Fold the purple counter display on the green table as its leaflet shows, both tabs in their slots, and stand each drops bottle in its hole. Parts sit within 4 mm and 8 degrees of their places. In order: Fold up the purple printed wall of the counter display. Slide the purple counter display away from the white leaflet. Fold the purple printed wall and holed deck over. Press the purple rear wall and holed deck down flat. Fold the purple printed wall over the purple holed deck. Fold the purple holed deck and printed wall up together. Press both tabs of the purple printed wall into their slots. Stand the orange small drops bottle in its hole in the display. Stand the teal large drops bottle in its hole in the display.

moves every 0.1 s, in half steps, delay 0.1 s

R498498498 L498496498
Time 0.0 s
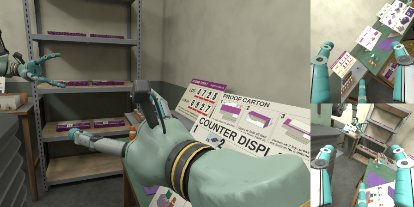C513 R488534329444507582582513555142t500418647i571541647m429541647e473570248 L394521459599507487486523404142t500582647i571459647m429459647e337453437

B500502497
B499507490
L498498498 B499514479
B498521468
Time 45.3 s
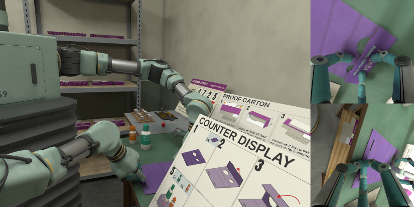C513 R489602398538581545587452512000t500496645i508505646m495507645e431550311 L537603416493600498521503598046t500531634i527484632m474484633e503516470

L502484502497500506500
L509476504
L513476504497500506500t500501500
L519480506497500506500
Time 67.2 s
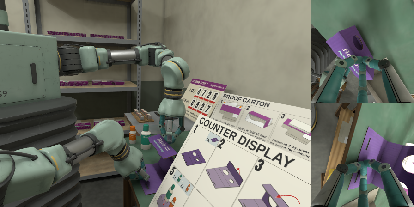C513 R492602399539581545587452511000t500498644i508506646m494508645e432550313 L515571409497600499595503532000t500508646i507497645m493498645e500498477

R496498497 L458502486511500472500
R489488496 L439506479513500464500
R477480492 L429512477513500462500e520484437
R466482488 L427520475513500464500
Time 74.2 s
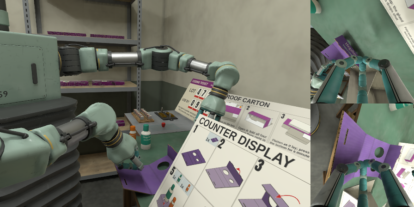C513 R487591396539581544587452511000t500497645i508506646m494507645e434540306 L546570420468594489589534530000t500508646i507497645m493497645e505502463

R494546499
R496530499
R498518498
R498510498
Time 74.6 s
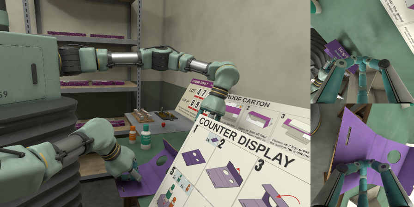C513 R486600395539581544587452511000t500497645i508506646m494507645e431546307 L546570420468594489589534530000t500508646i507497645m493497645e505502463

R498508500
R502506502
R511504506
R526504511
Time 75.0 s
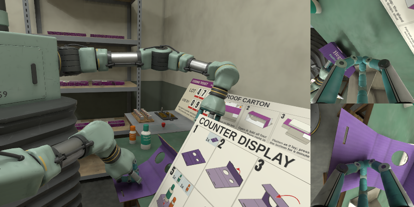C513 R486601395539580545587451511000t500498644i508506646m494507645e431547307 L546570420468594489589534530000t500508646i507497645m493497645e505502463

R540504517
R547504521
R553504524
R555504524
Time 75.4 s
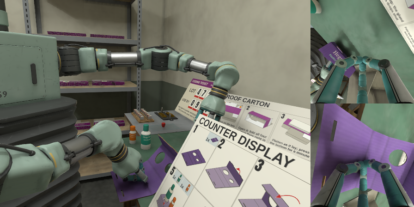C513 R492601398539580545587452511000t500498644i508506646m494507645e434546311 L546570420468594489589534530000t500508646i507497645m493497645e505502463

R555504524
R551502522
R547502519
R536504515
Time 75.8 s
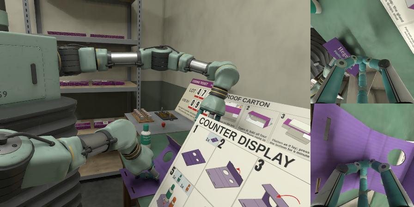C513 R501601402539581545587452511000t500498644i508506646m494507645e438544319 L546570420468594489589534530000t500508646i507497645m493497645e505502463

R523502510
R509496506
R502492502
R494488499e500502502
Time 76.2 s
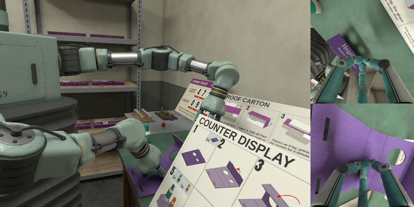C513 R507601404539581544587452511000t500497644i508506646m494507645e440543323 L546570420468594489589534530000t500508646i507497645m493497645e505502463

R486486497
R469486490
R452490483
R441494477
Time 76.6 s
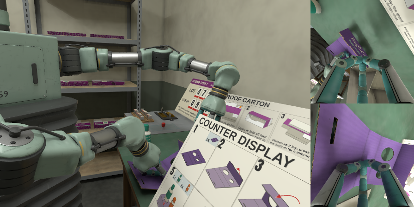C513 R505600404539581544587452511000t500497645i508506646m494507645e440543322 L546570420468594489589534530000t500508646i507497645m493497645e505501463

R441496477
R454502483
R469506490
R484512497
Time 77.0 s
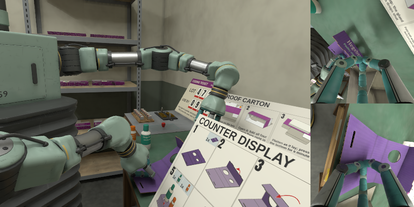C513 R496599400539580544587452511000t500497645i508506646m494507645e436544314 L546570420468594489589534530000t500508646i507497645m493497645e505501463

R492516499
hold
R498506498
hold
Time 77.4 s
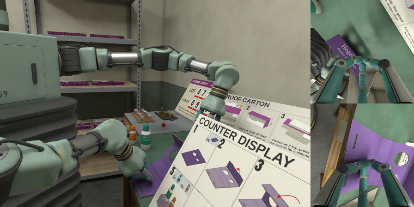C513 R494601400539580545587452511000t500498644i508506646m494507645e435545313 L546570420468594489589534530000t500508646i507497645m493497645e505501463

hold
R504504501
R510504502
R523504508
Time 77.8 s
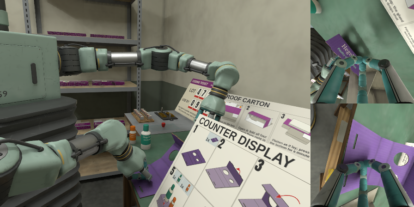C513 R495602400539580545587452511000t500498644i508506646m494508645e435545314 L546570420468594489589534530000t500508646i507497645m493497645e505502463

R532504512
R538504515
R538504515
R530504514
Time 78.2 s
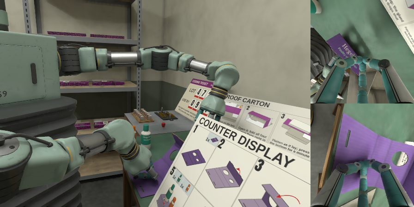C513 R500602402539581545587452511000t500498644i508506646m494508645e437545317 L546570420468594489589534530000t500508646i507497645m493497645e505502463

R521502510
R509498504500498500500
R504490501500494500500
R502472500500492500500
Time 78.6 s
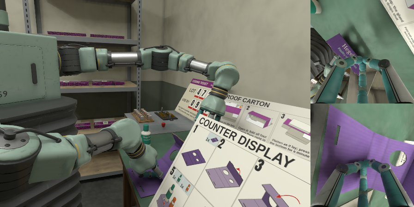C513 R503601403539581545587452512000t500498644i508506646m494507645e439544321 L546570420468594489589534530000t500508646i507497645m493497645e505502463

R500454500500490500500e509474496
R492436499500492500500e508466487
R481432490500494500500
R465444481
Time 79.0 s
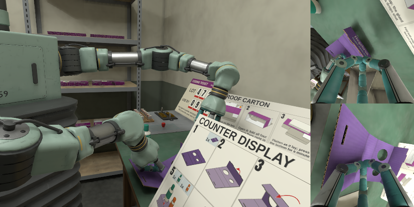C513 R503594403536581547586452516000t500497645i508506646m494507645e440540319 L546570420468594489589534530000t500508646i507497645m493497645e505501463

R454462475
R454480475
R465490481
R479496490
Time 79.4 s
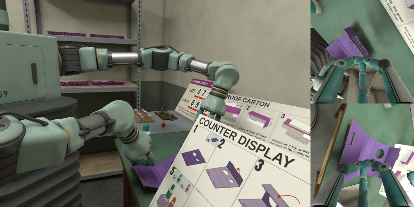C513 R496588399536581547586452517000t500497645i508506646m494507645e439535312 L546570420468594489589534530000t500508646i507497645m493497645e505501463

hold
hold
hold
R488498498
R479500494
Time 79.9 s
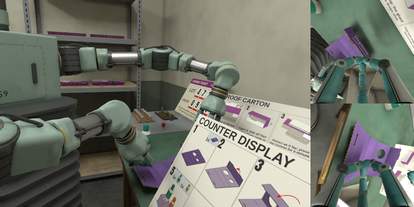C513 R495588399536581547586452517000t500497645i508506646m494507645e438535310 L546570420468594489589534530000t500508646i507497645m493497645e505501463

R461504489
R452508485 L496496499
R455508488
R465506492
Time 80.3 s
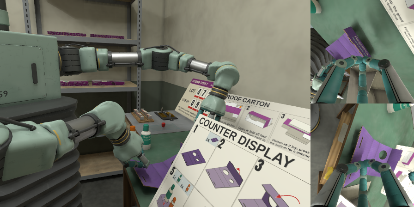C513 R490589397536581547586452517000t500497645i508506646m494507645e436536307 L546570420468594489589534530000t500508646i507497645m493497645e505501463

R479510494
R485518495
R489528496
R487534496
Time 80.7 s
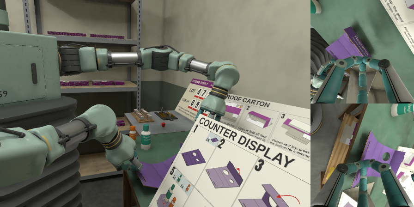C513 R486591396536581547586452517000t500497645i508506646m494507645e434538305 L546570420468594489589534530000t500508646i507497645m493497645e505501463

R487536496
R489536496e486532501
R491532496e487530504
R494528499
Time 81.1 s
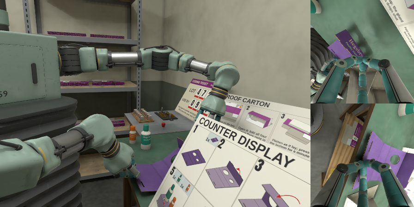C513 R484597395536581547586452517000t500497645i508506646m494507645e432542305 L546570420468594489589534530000t500508646i507497645m493497645e505501463

R496516499
R500510500
R509502504
R517500509
